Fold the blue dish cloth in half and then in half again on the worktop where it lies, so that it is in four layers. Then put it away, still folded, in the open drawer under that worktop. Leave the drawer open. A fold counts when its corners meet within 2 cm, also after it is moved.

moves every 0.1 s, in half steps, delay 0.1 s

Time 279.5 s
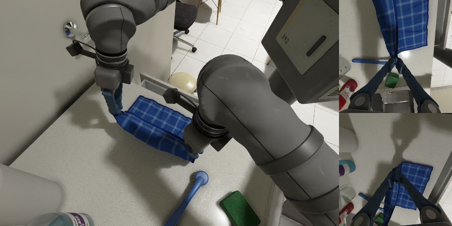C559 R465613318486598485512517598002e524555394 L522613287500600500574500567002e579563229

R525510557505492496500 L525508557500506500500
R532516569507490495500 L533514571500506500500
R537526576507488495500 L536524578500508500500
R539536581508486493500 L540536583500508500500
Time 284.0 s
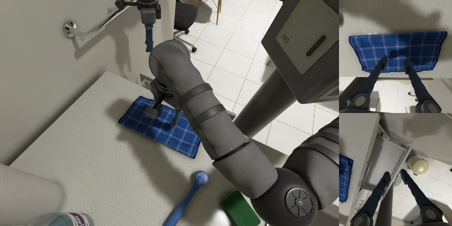C559 R484622402500600500487500599032e530555472 L502636324500600500413500550050e551583258

hold
hold
hold
hold
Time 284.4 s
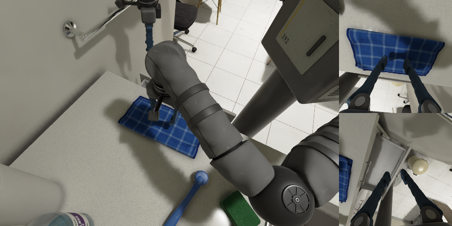C559 R484622402500600500487500599032e530555472 L501636324500600500411500545050e551584258

L502510499500498500500
L501520497
L501532497500496500500
L499538498500496500500
L500538500
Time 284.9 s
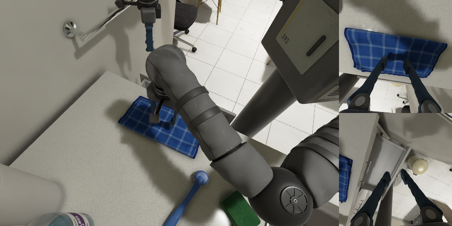C559 R484622402500600500487500599032e530555472 L501640324500600500410500544050e552586258

L500532500
L500524500
L500518500500500500489
L496512501
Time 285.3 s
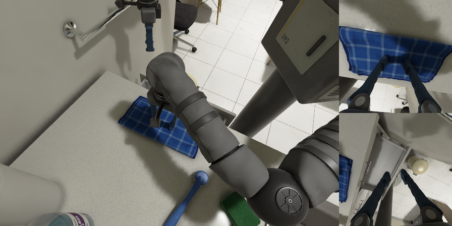C559 R484622402500600500487500599032e530555472 L501644324500600500410500543050e552589258

L494506502500500500490
L493508503500500500490
L491508504500500500490
L491508504500500500490
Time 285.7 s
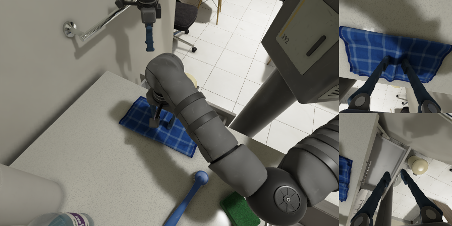C559 R484622402500600500487500599032e530555472 L500644325500600500410500543037e552589259

L491510504500500500490
L491510504500500500490
L491510504500500500490
L493510503500500500490
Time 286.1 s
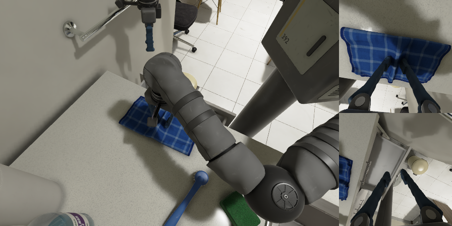C559 R484622402500600500487500599032e530555472 L499644325500600500410500543029e551589260

hold
L500510500500500500490
L500510500500500500491
L500508500500500500492
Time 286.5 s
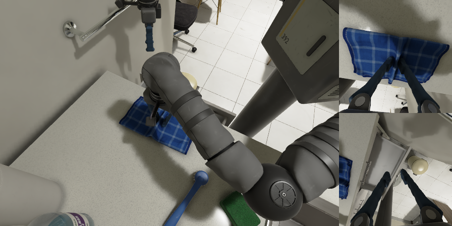C559 R484622402500600500487500599032e530555472 L498645325500600500410500543010e551589261

L502508499499500498495
hold
hold
hold
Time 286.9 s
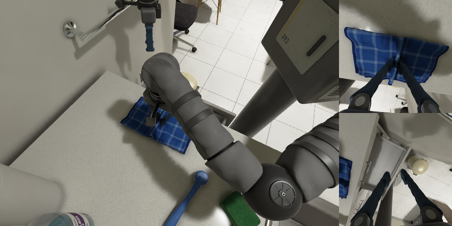C559 R484622402500600500487500599032e530555472 L498645325500600500410500543003e551589261

L500494500
L500478500
L500452500
L500426500
L500408500
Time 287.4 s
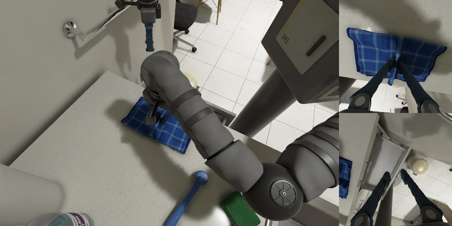C559 R484622402500600500487500599032e530555472 L498640325500600500410500543003e550585261

L500400500500502500500
L502400499500508500500
L505402502500516500500
L516404507500534500500
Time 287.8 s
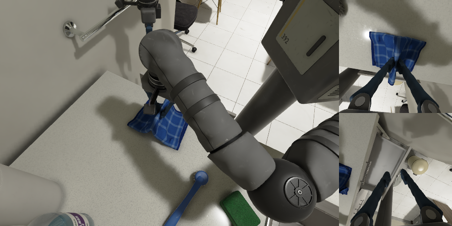C559 R484622402500600500487500599032e530555472 L498626325500600500411500545003e548575260

L527406515500552500500
L539418521500566500500
L547436526500576500500e499450503
L552460538500586500500
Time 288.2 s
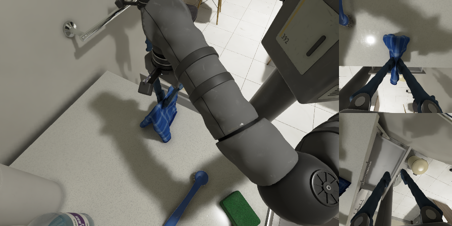C559 R484622402500600500487500599032e530555472 L502612328500600500426500567003e548564260

L559480550499594498500
L564494567499602498500
L566500579499606498500
L566504585502608499500
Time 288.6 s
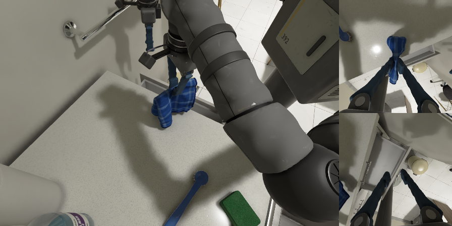C559 R484622402500600500487500599032e530555472 L511608336500600500469500595003e546560263

L564504584502604499500
L554506571502596499500
L539510555502584499500
L524534533502562499500e491514521
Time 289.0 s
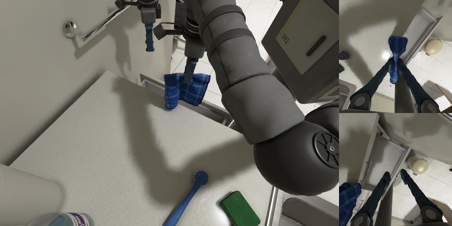C559 R484622402500600500487500599032e530555472 L521609349500600500524500597003e543557270

L513562516500538500500e494538507
L505588507500520500500e496558500
L500596500500510500500e500564494
L491580484502506499500
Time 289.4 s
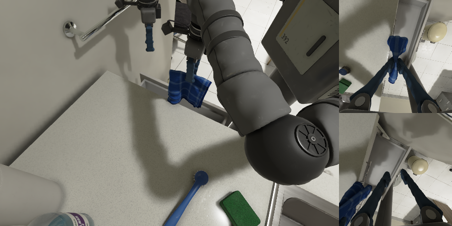C559 R484622402500600500487500599032e530555472 L523618352500600500545500589003e542564271

L482558466
L467536438
L453524415
L445520401
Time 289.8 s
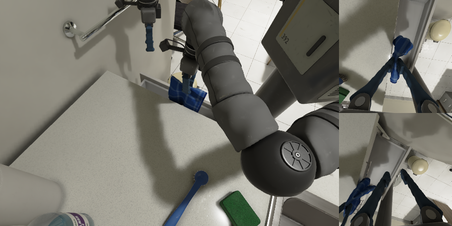C559 R484622402500600500487500599032e530555472 L520628346500600500547500588003e545569265

L444520398
L447524400
L448532402498500501500
L449538404
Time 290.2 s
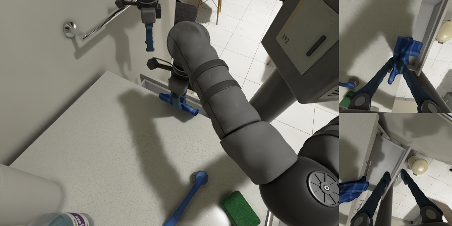C559 R484622402500600500487500599032e530555472 L511631330501600501547499588003e551569255

L449542406
L451544410
L457542418
L465536434
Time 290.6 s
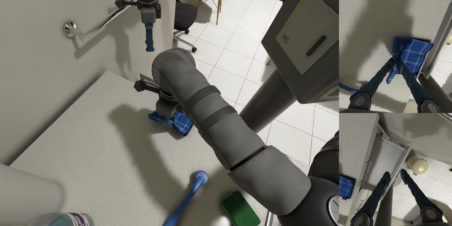C559 R484622402500600500487500599032e530555472 L503639314501600500547499588003e556571249

L474528452
L484516472
L492508486
hold
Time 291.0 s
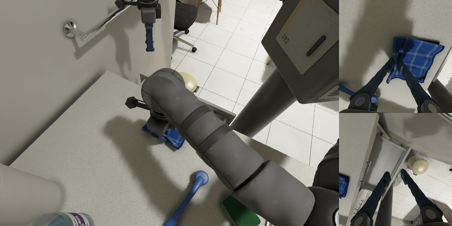C559 R484622402500600500487500599032e530555472 L500642308500600500547500588003e557572248

hold
hold
hold
L496500495500500500513
L494500491500500500529
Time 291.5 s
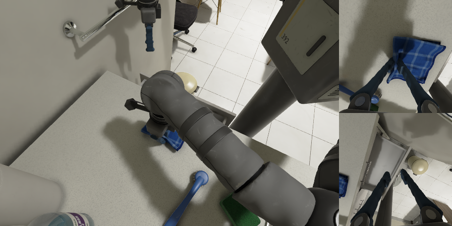C559 R484622402500600500487500599032e530555472 L500642307500600500547500588003e557572247

L492500486
L491496484500500500532
L491484484
L492470486500500500508
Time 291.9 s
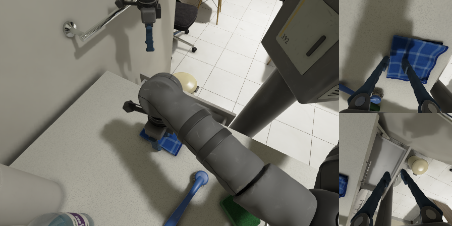C559 R484622402500600500487500599032e530555472 L498642305500600500547500589041e558572247

L494460490
L497458493
L499468496
hold
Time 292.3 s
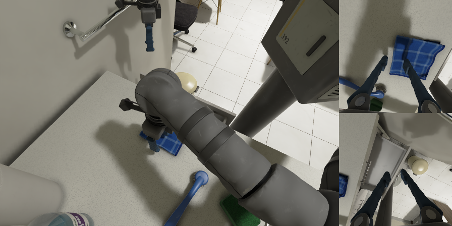C559 R484622402500600500487500599032e530555472 L498636304500600500547500589049e558568246

hold
hold
hold
L498510501504502499500
L498524501507504497500
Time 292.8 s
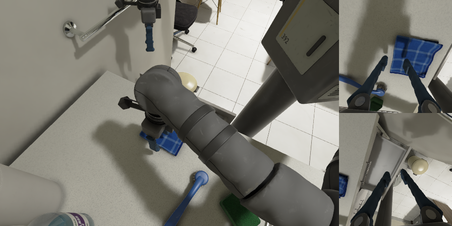C559 R484622402500600500487500599032e530555472 L498635304501600501547499588049e558568246

L498538501509504494500
L500544500510504494500
L500542500
L500534500
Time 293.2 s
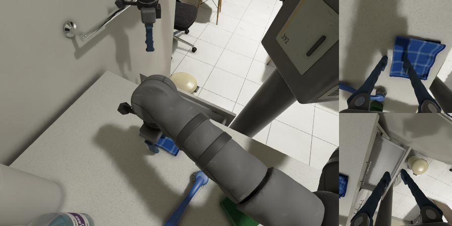C559 R484622402500600500487500599032e530555472 L497641304503600505549494587049e559572246

L500526500
L500518500500500500488
L501512504
L505508507500500500476
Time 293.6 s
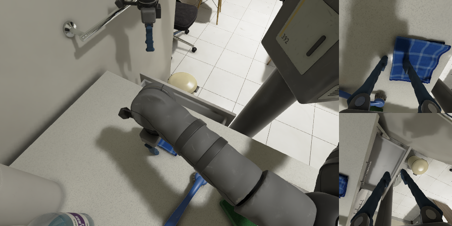C559 R484622402500600500487500599032e530555472 L497644304504600506549493587049e559574246

L506506510
L508506514502500499471
L507504512
L507506512500500500494
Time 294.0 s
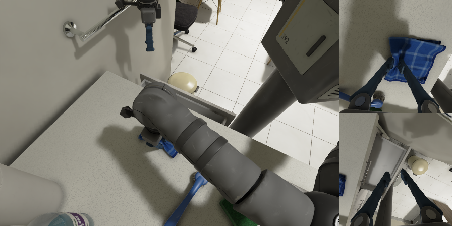C559 R484622402500600500487500599032e530555472 L499645306504600506548493587008e558574246

L507506512500500500494
L507506512
hold
hold
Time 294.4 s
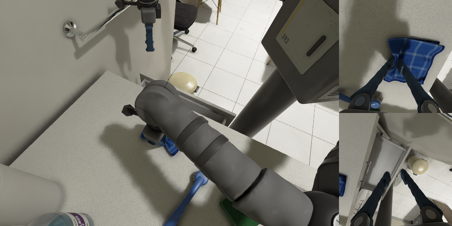C559 R484622402500600500487500599032e530555472 L499645307504600506548493587006e558575247

hold
hold
L504492505498504501500
L508476510496506501500
L513448516495508504500e496476501
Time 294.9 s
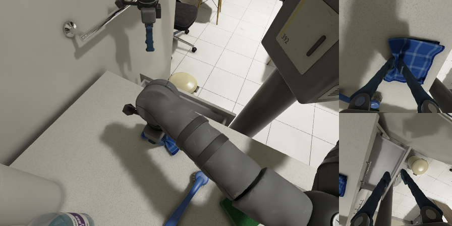C559 R484622402500600500487500599032e530555472 L500644308504600506549493587006e558574247

L518422523495510504500
L526406528495512504500
L530400533493514503500
L538410536494520502500
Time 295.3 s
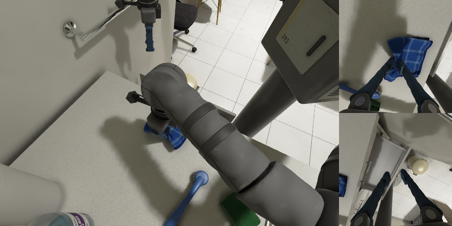C559 R484622402500600500487500599032e530555472 L503633311501600503554497584006e557567247

L546424540494528502500
L562438542496542501500
L577446547498556501490
L596450552500568500500
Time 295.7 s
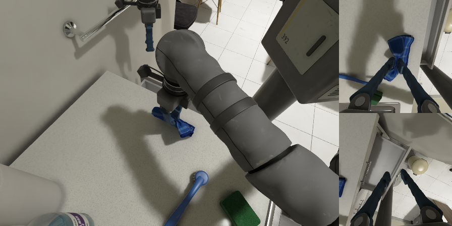C559 R484622402500600500487500599032e530555472 L510621318500600500567500574006e557559248

L608456556501576497500
L618462558501580497500
L621472559501582497500
L619484560499580498500
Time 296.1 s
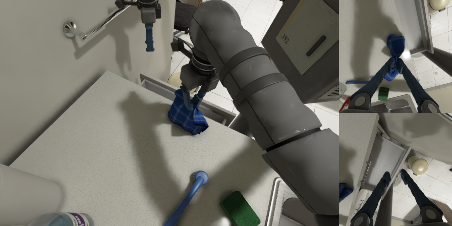C559 R484622402500600500487500599032e530555472 L527614327499600500591501542005e557554249

L614500560499578498500
L615528562499578498500
L616556563501578497500
L611582563501576497500e456550556
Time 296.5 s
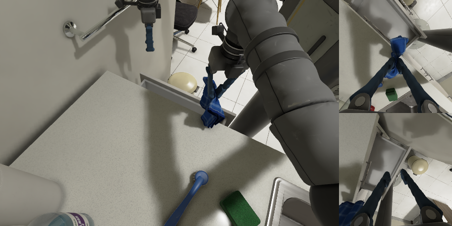C559 R484622402500600500487500599032e530555472 L545615337499600499600501500005e552553255

L598600558501570497500
L571608543499558498500
L543610528500544500500
L521614515498526501500
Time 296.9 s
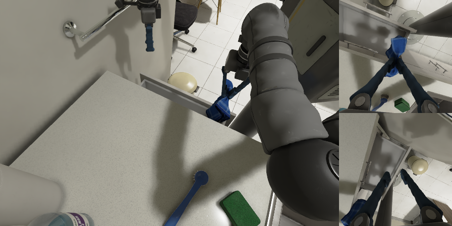C559 R484622402500600500487500599032e530555472 L559630345500600499593500464005e546562264

L507618506496514501500
L497624503497506503500
L494628500497504503500
L491630499497504503500
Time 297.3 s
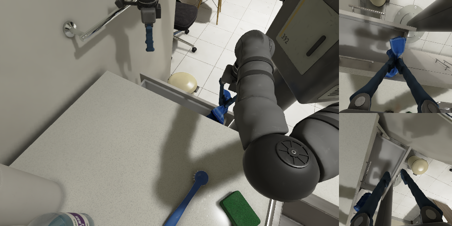C559 R484622402500600500487500599032e530555472 L560649347499600497590499456005e544573268

L491628499495502504500e501578519
L487624499495502504500
L487616499494502502500
L481604501491504499500
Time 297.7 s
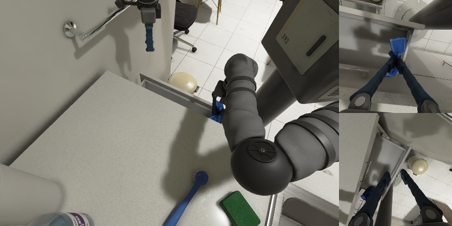C559 R484622402500600500487500599032e530555472 L559669347498600494589499455005e544584271

L475594503486504493500
L460582512479504480500
L444572522474502472500
L431562532475500471500
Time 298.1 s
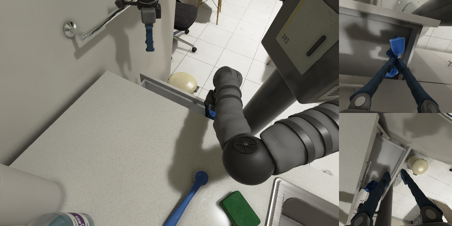C559 R484622402500600500487500599032e530555472 L553685348506599484588487453004e542591281

L423556539480500478500
L418552543490500487500
L415550547
L413550548499500498500
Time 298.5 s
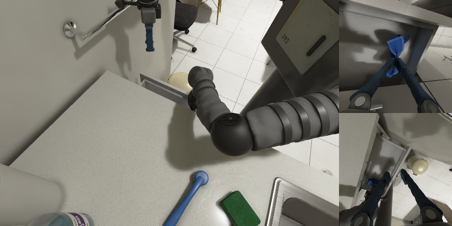C559 R484622402500600500487500599032e530554472 L542693353516596476586474455004e540595296

L417550546
L419552545
L418552543
L420554543
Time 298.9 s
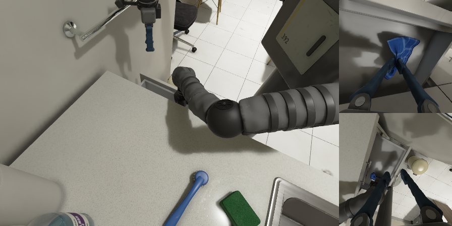C559 R484622402500600500487500599032e530554472 L529701360518595475585473455004e541599309

L424552541
L435548537
L445540530
L461528520
